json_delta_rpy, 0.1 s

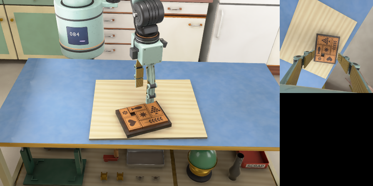R 794 388 179, 0 0 -100, 94 35 0, 105. Camera 1757 338 924, -79 3 -62, 1 100 3

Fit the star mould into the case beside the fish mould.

{"done": true}
